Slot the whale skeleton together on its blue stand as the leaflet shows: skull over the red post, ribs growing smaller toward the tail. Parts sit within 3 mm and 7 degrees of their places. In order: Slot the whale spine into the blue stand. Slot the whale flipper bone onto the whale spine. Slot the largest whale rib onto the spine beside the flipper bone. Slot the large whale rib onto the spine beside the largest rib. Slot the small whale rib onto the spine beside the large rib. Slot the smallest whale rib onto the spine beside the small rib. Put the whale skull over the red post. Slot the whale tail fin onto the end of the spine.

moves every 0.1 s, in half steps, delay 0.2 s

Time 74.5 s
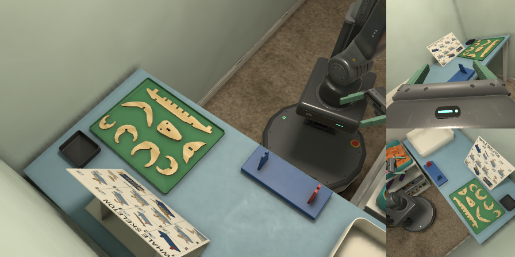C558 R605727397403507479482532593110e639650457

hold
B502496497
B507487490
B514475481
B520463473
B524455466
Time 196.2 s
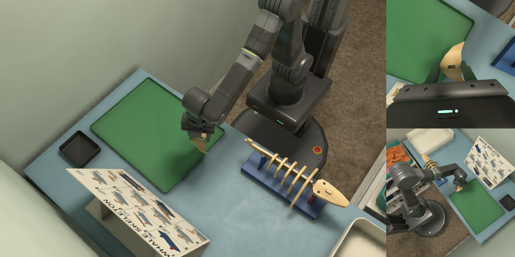C558 R489771405498600503598503481051e552657446

R522476494502464501500
R524476495502464501500
R525478493502464501500
R524478495502464501500
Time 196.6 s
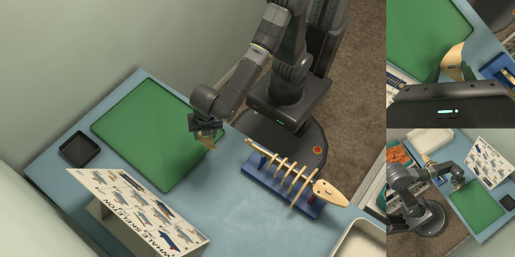C558 R494765403496600503599504514051e557654449

R524480495502462501500
R524480495502462501500
R524480495502464501500
R522480494502464501500
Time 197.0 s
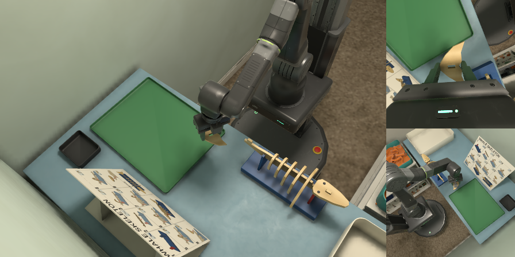C558 R499761402494600503592504538051e562653452

R524482495502464501500
R524484495503464502500
R522484496502464504500
R522486496502462501500
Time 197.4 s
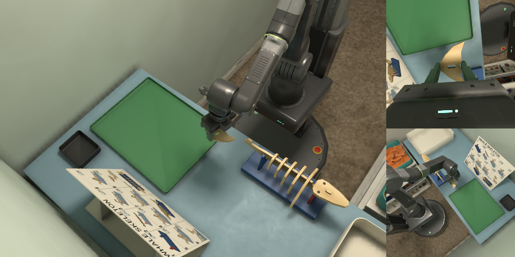C558 R505756400492600502576505565051e566651456

R524488498502462501500
R525490496503464502500
R522490496503464502500
R522492496502464501500
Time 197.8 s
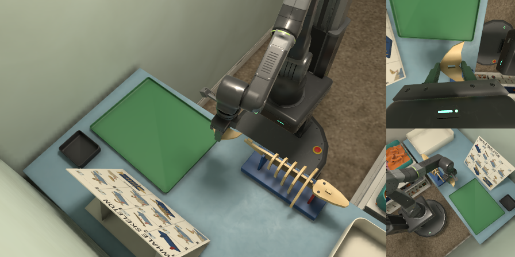C558 R510753399489599502553504584051e570650459

R524494498502464501500
R524494498503464502500
R522496496503464502500
R521496498503462502500
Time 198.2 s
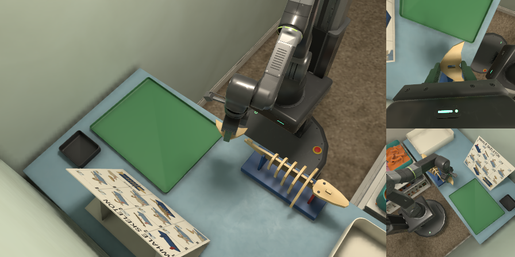C558 R515751398487599500528503596051e572650462

R523496499502462504500
R523498499502464504500
R521500498503464502500
R521500498503464502500
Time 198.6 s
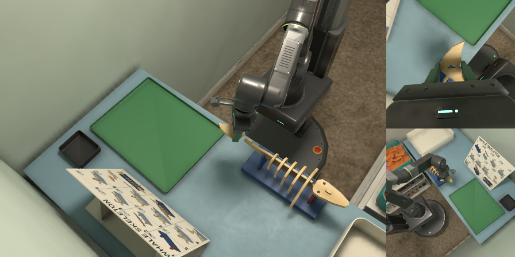C558 R520751398485599499499501600051e575649465

R521500498503464502500
R521502498503464502500
R521502498503464502500
R520504500502464504500
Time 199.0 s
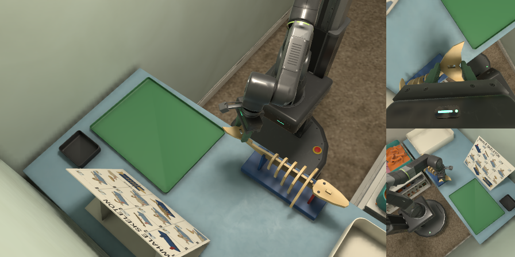C558 R525751397483599497471498596051e576649468

R520506500502462504500
R520508500503462502500
R520510500503464502500
R518516498502470504500
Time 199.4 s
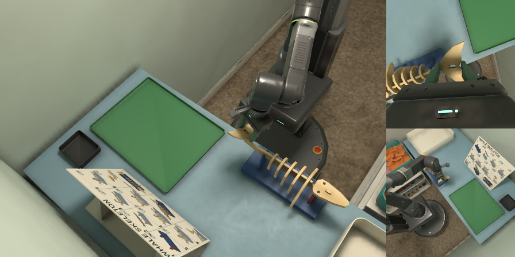C558 R529752397482598494445495583051e578649471

R516520499500476503500
R507526500500486500500
R502530501
R499522502500500500500
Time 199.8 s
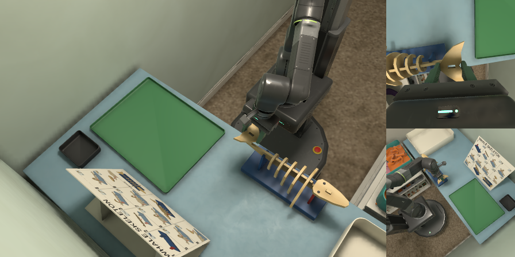C558 R533755396481598492427492568051e578649471

R500506500
hold
hold
hold
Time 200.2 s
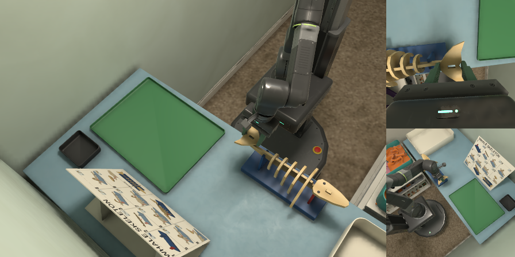C558 R533760396481598491426492566051e578649469

hold
hold
R497500500
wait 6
R502504501
R502508501
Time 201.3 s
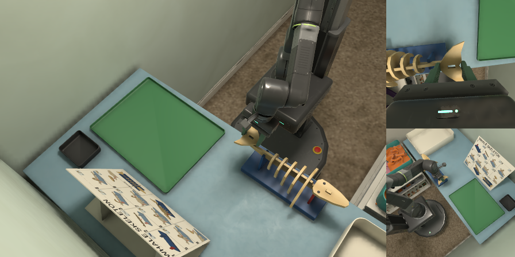C558 R533760396481598491426492566051e577649468

R500510500
R500508500
R496504499
R491502499
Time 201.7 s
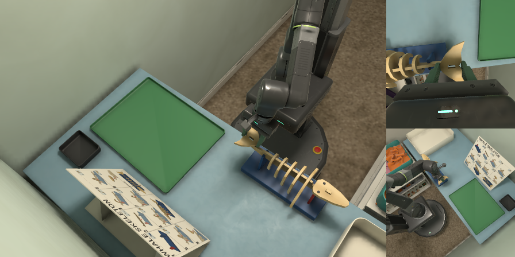C558 R533761396481598491426492566051e577649467

R493504500502498494500
R497504500507498487500
R498504499504500491500
hold
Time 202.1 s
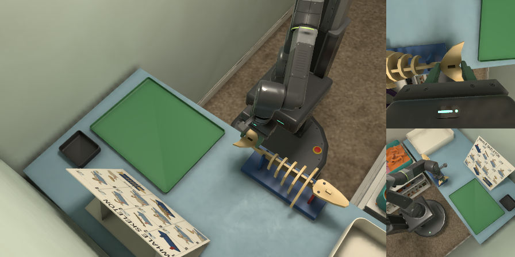C558 R532762396483598492425493566051e577649466

hold
hold
R500504503504500491500
R502508504507500483500
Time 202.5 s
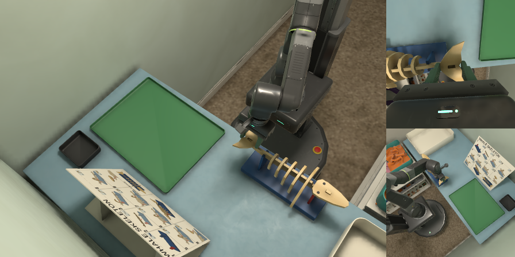C558 R532763396487599494425495566051e576649464

R502508501507500483500
R502508501507500487500
R502508501503500492500
R500506500
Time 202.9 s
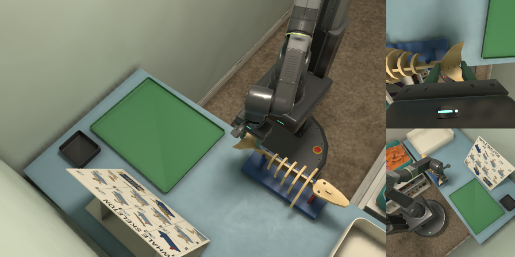C558 R532764396497600498424499566051e574650460

hold
R500500503
hold
hold
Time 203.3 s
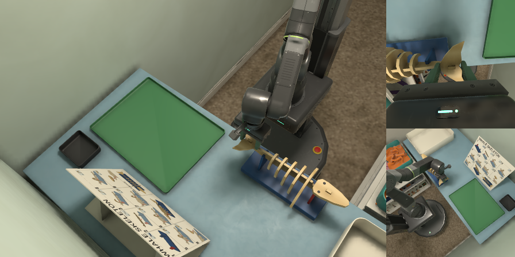C558 R532766396500600499425501566051e573650458

R500500500500500500514
R500498500500500500509
hold
hold
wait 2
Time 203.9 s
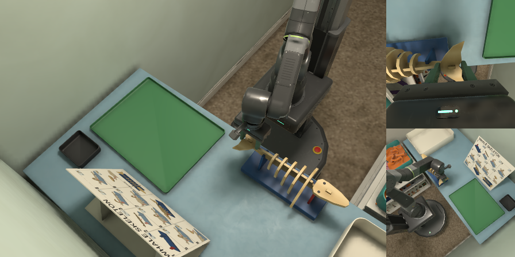C558 R533765396500600499424501566061e573650458

R500496503
R500482503
R500464500
R500452500
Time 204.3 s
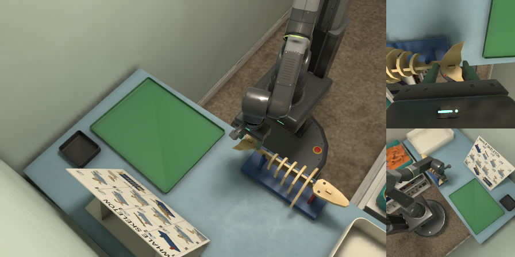C558 R533765396500600499424501566060e573650458

R500446500
R500438503
R499426502
R499420502
